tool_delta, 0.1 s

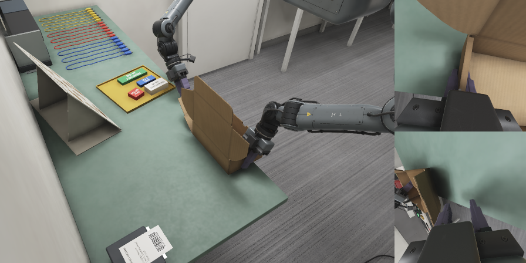R -26 755 997, 39 71 -58, -43 70 57, 41. L 186 779 640, -42 86 -27, -54 0 84, 13. Base. Camera 1622, 2 70 71, 100 -3 0

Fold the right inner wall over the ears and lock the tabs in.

R502474523502502505525 L499501504500502500491 B500500500
